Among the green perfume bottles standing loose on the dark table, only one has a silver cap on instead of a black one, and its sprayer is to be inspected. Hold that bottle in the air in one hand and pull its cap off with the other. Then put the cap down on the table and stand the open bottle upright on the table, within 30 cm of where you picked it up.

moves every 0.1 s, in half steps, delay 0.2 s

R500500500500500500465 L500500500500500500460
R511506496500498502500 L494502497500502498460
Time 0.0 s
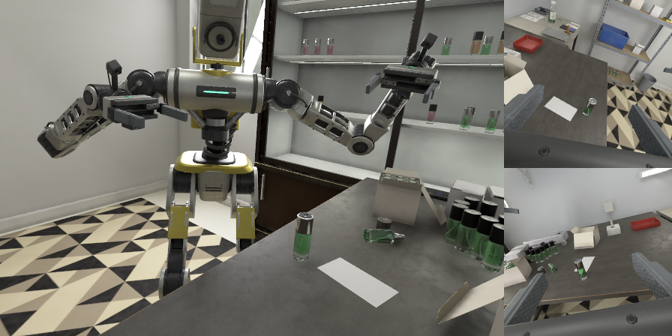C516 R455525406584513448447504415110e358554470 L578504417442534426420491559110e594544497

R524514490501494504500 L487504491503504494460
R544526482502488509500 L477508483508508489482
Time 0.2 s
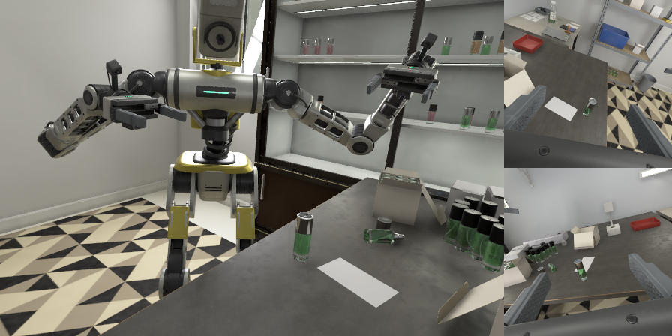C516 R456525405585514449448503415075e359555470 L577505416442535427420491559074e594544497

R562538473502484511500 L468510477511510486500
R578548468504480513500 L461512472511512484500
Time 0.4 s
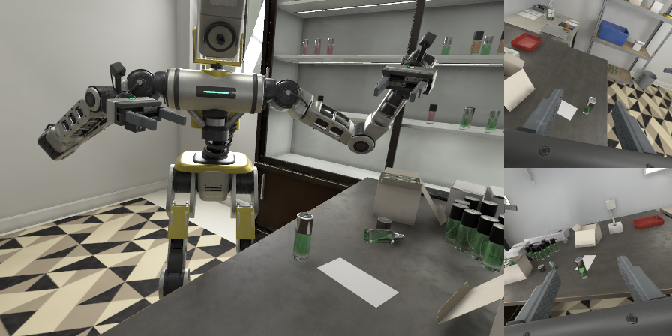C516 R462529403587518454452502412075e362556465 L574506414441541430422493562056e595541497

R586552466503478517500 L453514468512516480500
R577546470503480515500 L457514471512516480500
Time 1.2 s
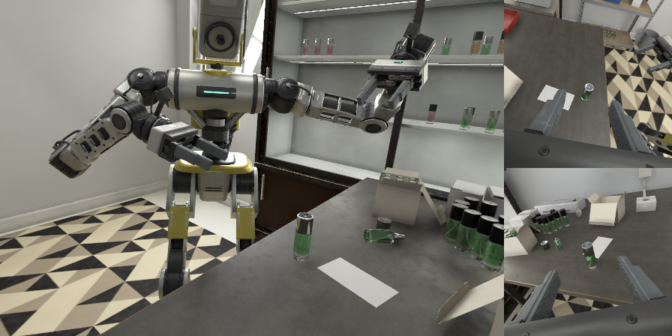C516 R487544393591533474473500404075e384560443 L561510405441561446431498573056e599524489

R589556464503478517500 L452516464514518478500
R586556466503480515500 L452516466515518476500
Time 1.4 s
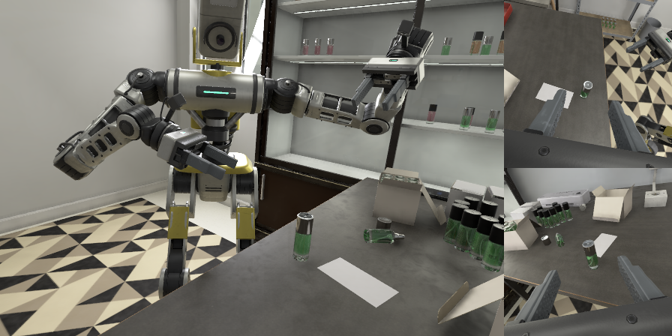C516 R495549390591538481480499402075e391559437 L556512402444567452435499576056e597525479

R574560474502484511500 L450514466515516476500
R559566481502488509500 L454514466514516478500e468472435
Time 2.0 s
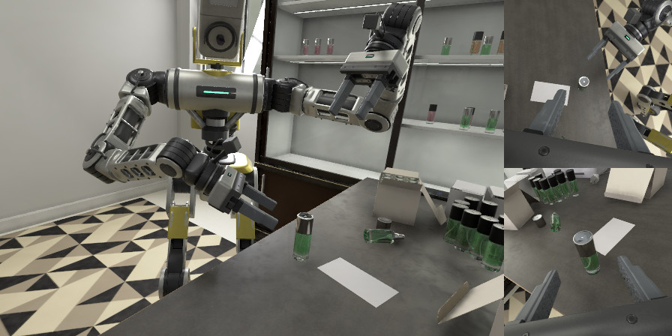C516 R515569383588547495494500400075e412558432 L542516392454585473449500586056e587517457

R508520500
R502506498500500502500
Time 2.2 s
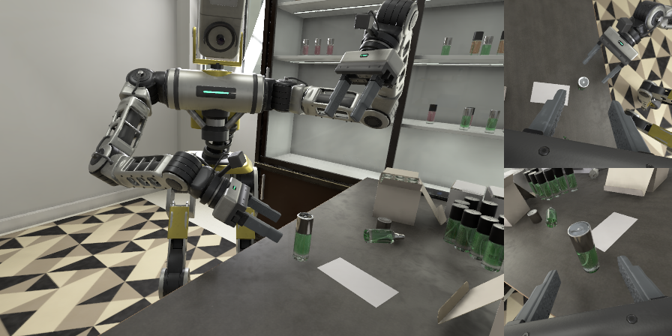C516 R517574383588547494493500400075e414560432 L540517390457587476451500587056e586515455

R500500500
hold
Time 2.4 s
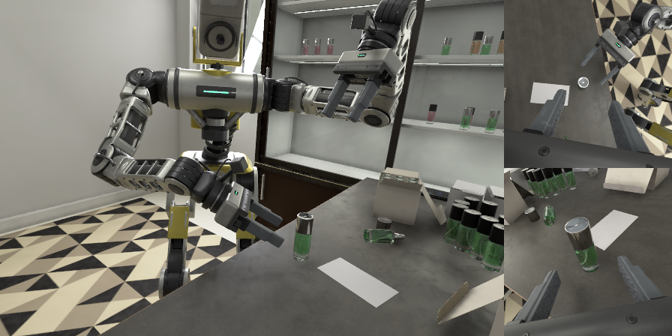C516 R517575383588547494493500400075e414560433 L540517390457587476452500588056e586515455

R502500500
R513506498
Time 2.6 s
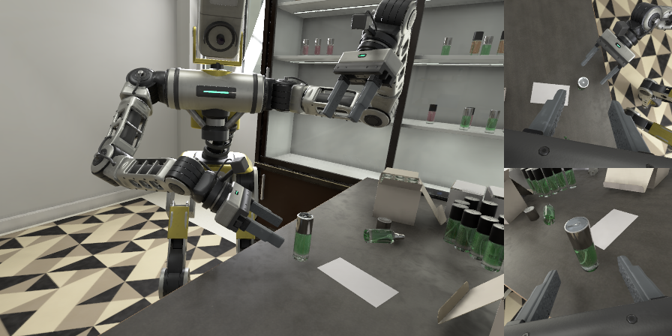C516 R517574383588547494494500400075e414559432 L540517390457587476452500588056e586515455

R529512499
R543518498
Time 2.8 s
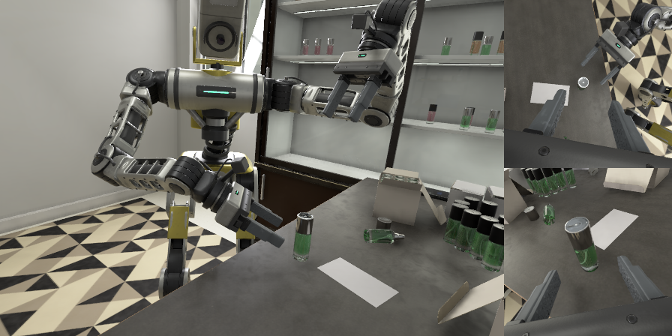C516 R518575383588547494494500400075e415559432 L540517390457587476452500588056e586515455

R551522498500500498500
R547522497
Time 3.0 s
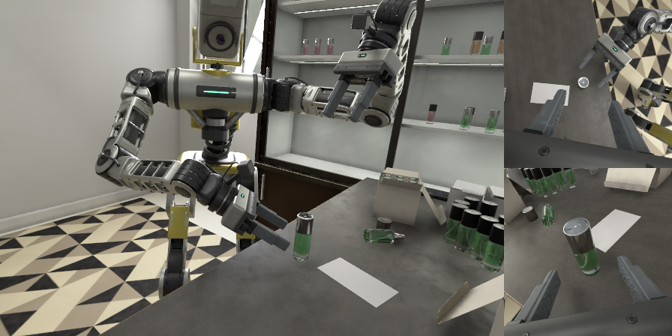C516 R523577383588547494494500400075e419559432 L540517390457587476452500588056e586515455

R537518497
R529514499
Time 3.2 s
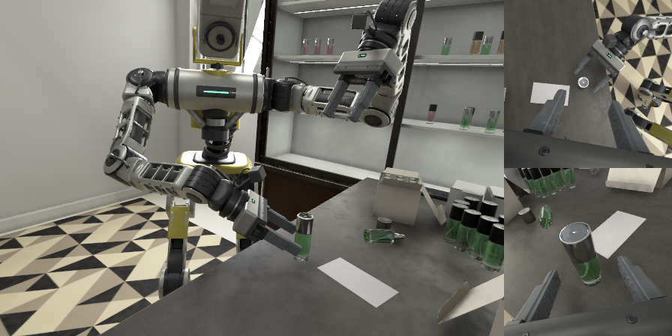C516 R528579383588547495494501400075e425559432 L540517390457587476452500588056e586515455

R522512500
hold
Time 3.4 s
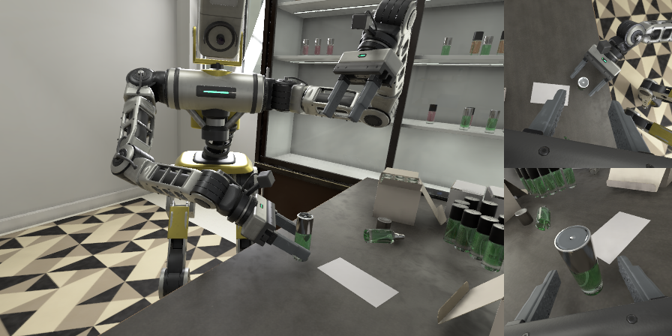C516 R531581383588547495494500400075e428558433 L540517390457587476452500588056e586515455

R502502498
hold
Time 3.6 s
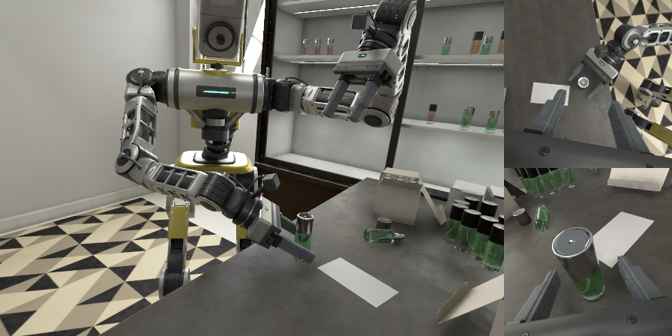C516 R533582383588547495494500400075e430558433 L540517390457587476452500588056e586515455

R500500500500500500460
R500498500500500500460
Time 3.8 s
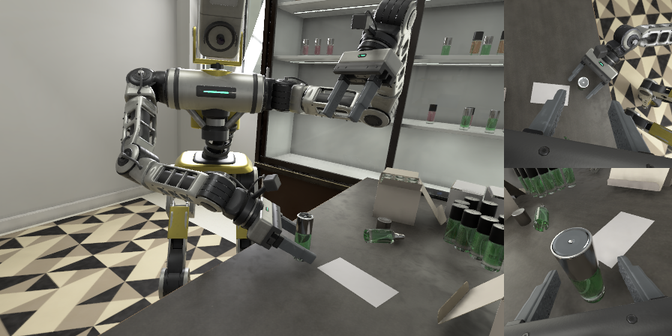C516 R533582382588547494494500400075e430558433 L540517390457587476452500588056e586515455

R500500500500500500460
R500500500500500500464
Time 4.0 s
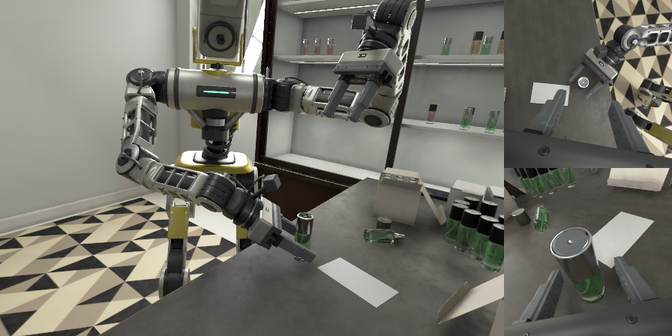C516 R533582382588547495494500400036e430558433 L540517390457587476452500588056e586515455

hold
hold
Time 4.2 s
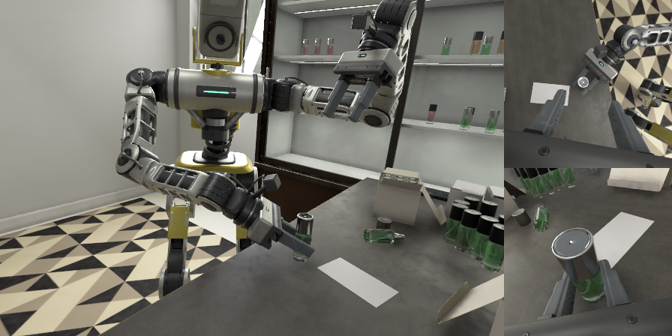C516 R533582382588547494494500400031e430558433 L540517390457587476452500588056e586515455

hold
hold
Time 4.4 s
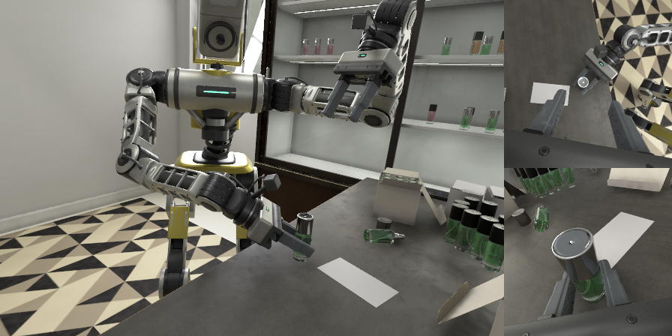C516 R533582382588547494494500400031e430558433 L540517390457587476452500588056e586515455

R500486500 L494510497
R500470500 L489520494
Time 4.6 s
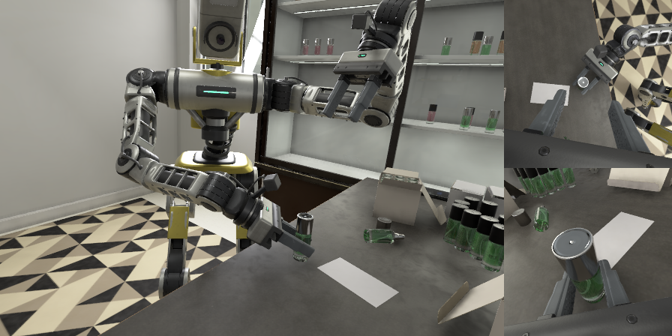C516 R533582382588547495494500400031e430558433 L540517390457587476452500588056e586515455

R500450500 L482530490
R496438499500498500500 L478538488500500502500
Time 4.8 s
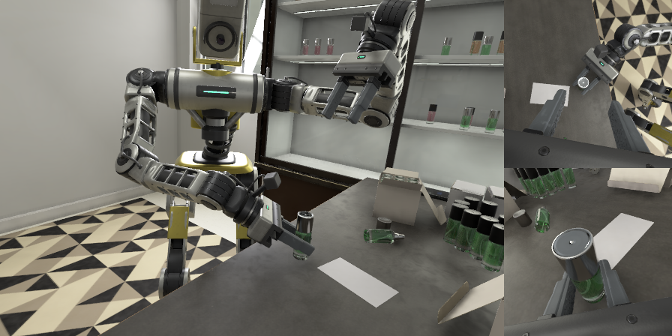C516 R533579382588547495494500400031e429557432 L539519390457587476452500587056e586516455

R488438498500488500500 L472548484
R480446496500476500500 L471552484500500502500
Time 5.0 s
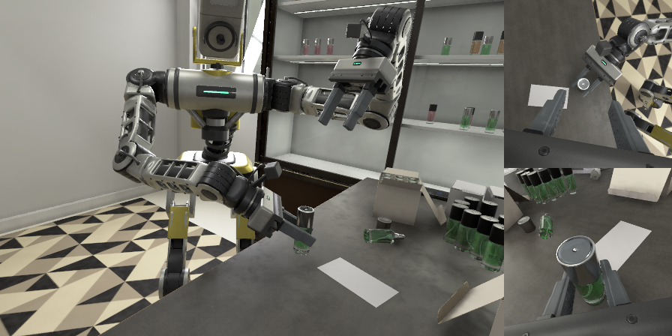C516 R532572382588547495494500400032e428555430 L537523388456586476452500587056e586518455

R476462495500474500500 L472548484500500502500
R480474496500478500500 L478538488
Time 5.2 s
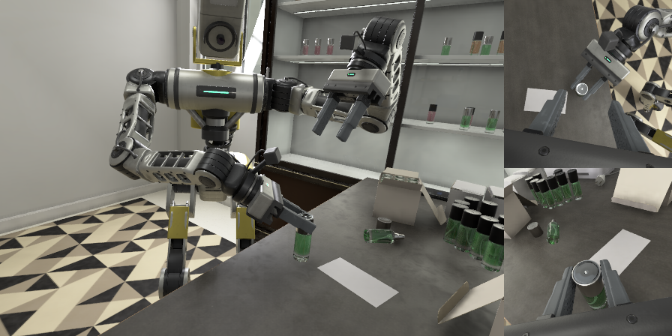C516 R530566382588547502502500400032e428551427 L534528387456586475452500587056e585520454

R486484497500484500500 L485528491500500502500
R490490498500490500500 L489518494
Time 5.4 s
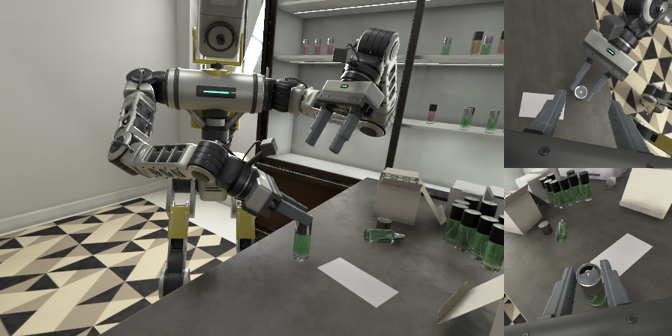C516 R528563382588547510511500401032e428548426 L531533385455586475452500587056e584523454

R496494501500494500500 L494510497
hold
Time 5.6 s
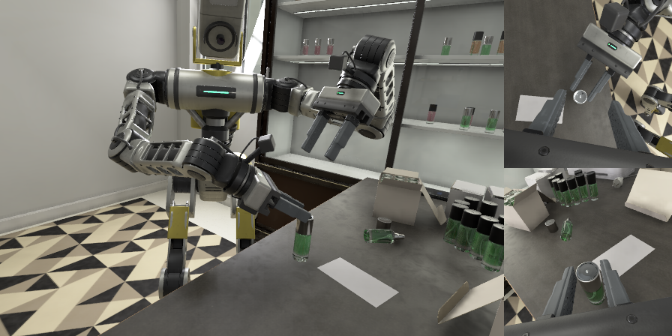C516 R527562381587547513515500401023e429547425 L530535385454586475452499587056e584524454

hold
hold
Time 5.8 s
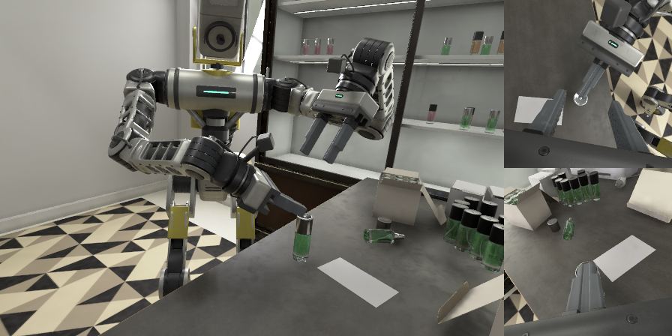C516 R527562381587547514516500401000e429546425 L530535384455586475452499587056e584524454

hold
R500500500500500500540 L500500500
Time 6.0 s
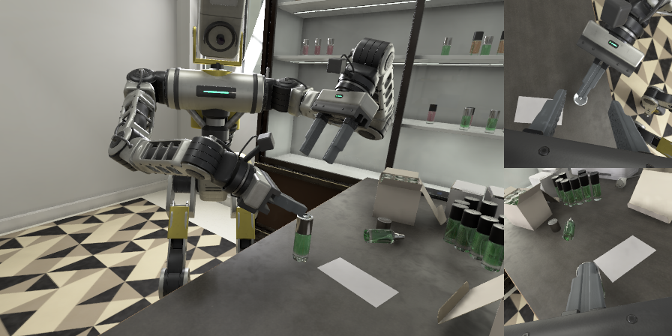C516 R527562381587547514516500401000e429546425 L530535384455586475452499587056e584524454

R500500500500500500540
R500500500500500500540
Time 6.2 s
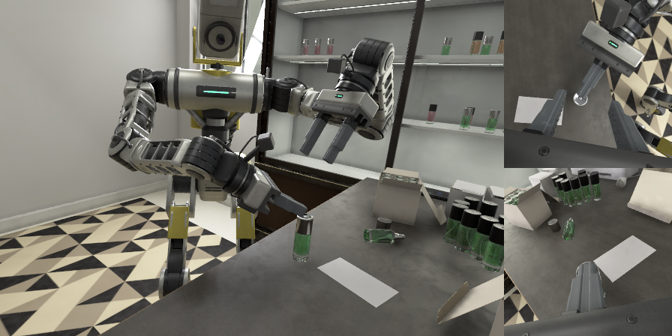C516 R527562382587547514516500401010e429546425 L530535384455586475452499587056e584524454

R500500500500500500536
hold
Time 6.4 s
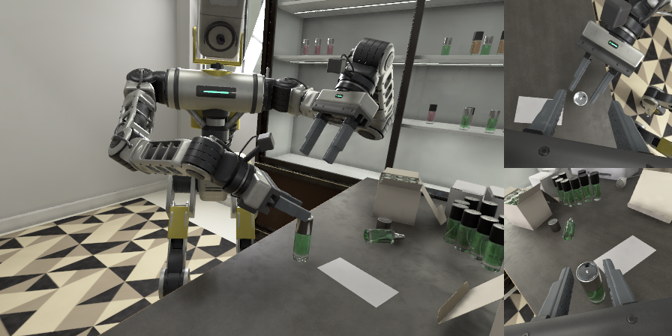C516 R527562381587547514516500401050e429546425 L530535384455586475452499587056e584524454

hold
R500504500
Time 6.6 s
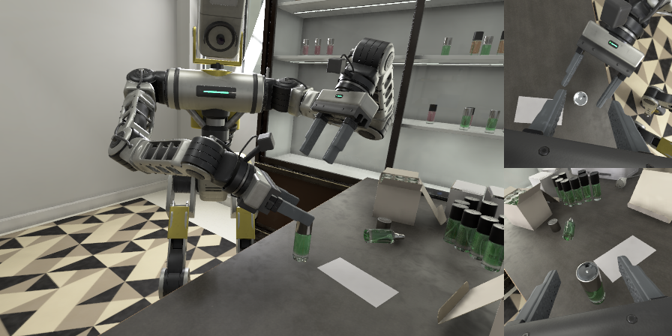C516 R527562382587547514516500401075e429546425 L530535384455586475452499587056e584524454

R504518501
R507538504
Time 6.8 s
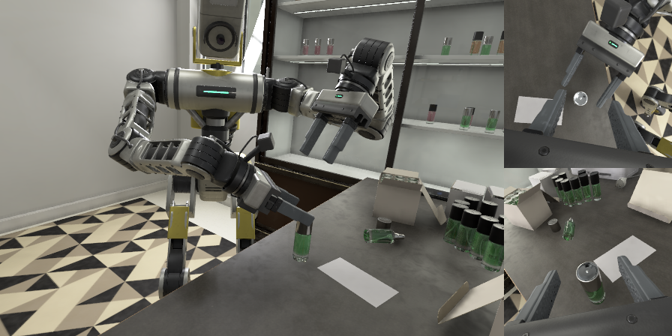C516 R527562381587547514516500401075e429546425 L530535384455586475452499587056e584524454

R511558504
R513566505
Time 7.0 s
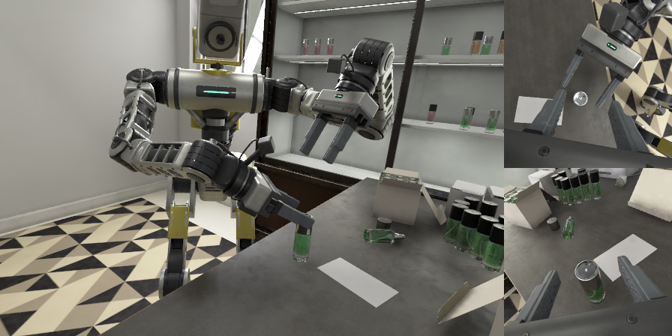C516 R528566382587547514516500401075e430548426 L530535384455586475452499587056e584524454

R515562505
R514550503
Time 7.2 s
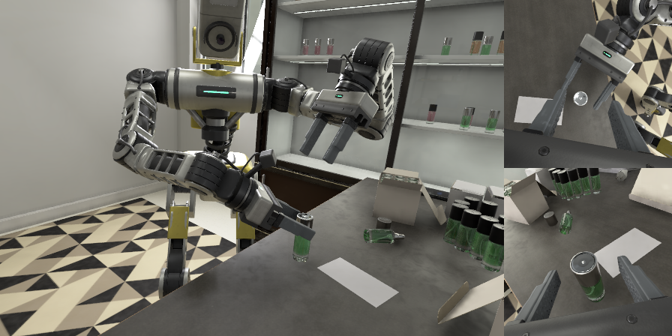C516 R529575383587547515516500401075e432550427 L530535384455586475452499587056e584524454

R514536503
R512524500
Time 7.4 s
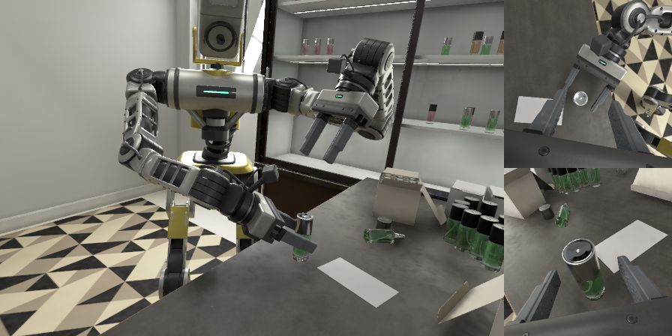C516 R531579383587547514516500401075e435550429 L530535384455586475452499587056e584524454

R508512500
hold
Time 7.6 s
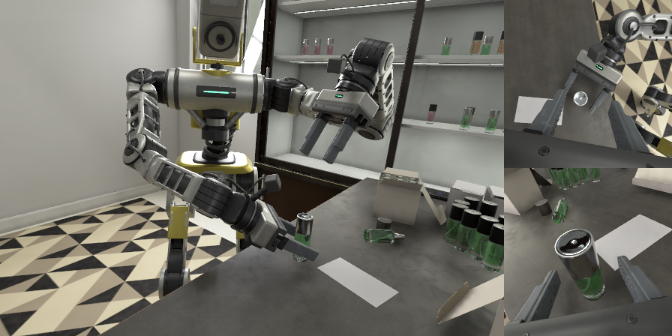C516 R532581383587547514516500401075e437550429 L530535384455586475452499587056e584524454

hold
R500500500500502500460
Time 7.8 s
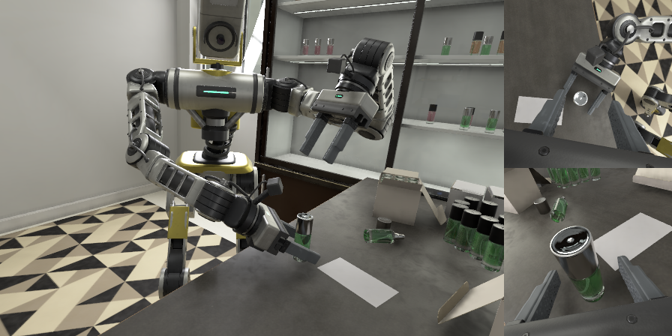C516 R532582383587547514516500401075e437550429 L530535384455586475452499587056e584524454

R500500500500502500460
R500500502500500500460
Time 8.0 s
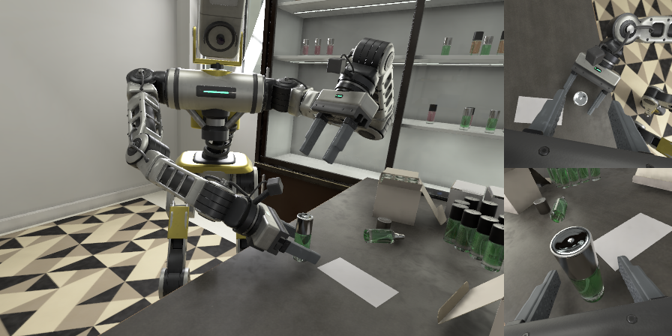C516 R532582383587547514516500401063e437550429 L530535384455586475452499587056e584524454

R500500500500500500465
R500500500
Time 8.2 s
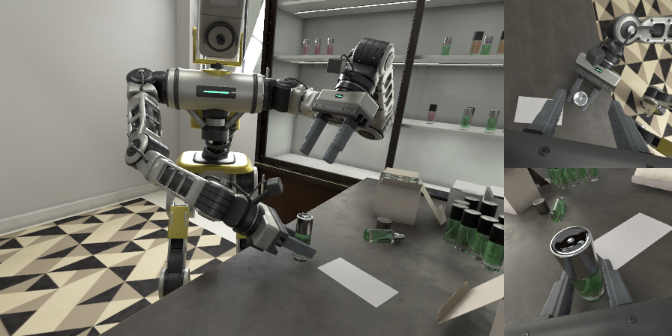C516 R532582383587547514515500401031e437551430 L530535384455586475452499587056e584524454

hold
hold
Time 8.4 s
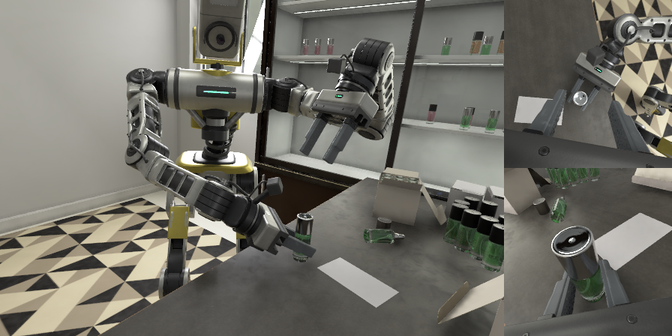C516 R532582383587547514515500401031e437551430 L530535384455586475452499587056e584524454

hold
R500486500
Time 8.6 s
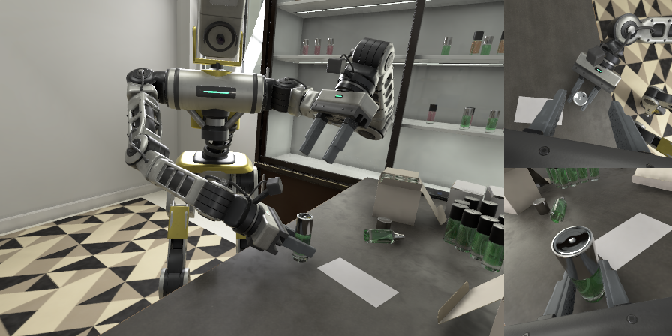C516 R532582383587547513515500401031e437551430 L530535384455586475452499587056e584524454

R500468500
R500446500
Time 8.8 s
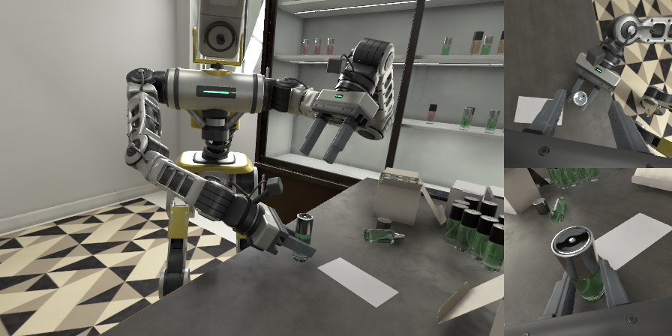C516 R532581383587547514515500401031e436551429 L530535384455586475452499587056e584524454

R496434499
R486434497500498500500
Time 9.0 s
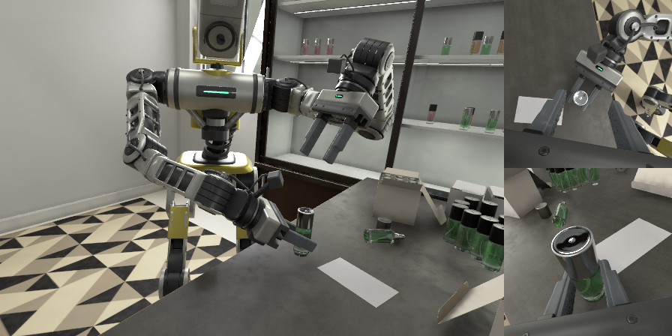C516 R532576383587547513515500401031e435550428 L530535384455586475452499587056e584524454

R475444493 L502500500498500502500
R475460493
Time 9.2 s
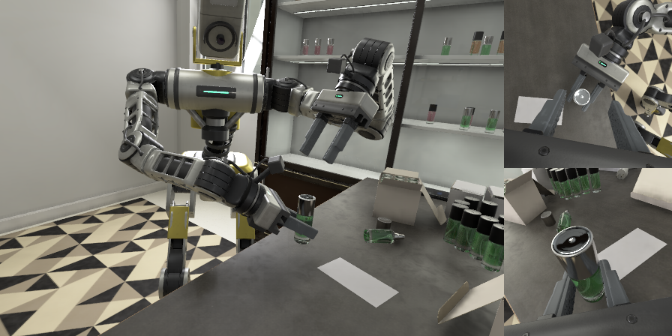C516 R531569383587547514515500401031e433548426 L530535384454586475452499587056e584524454

R481474494
R490486498
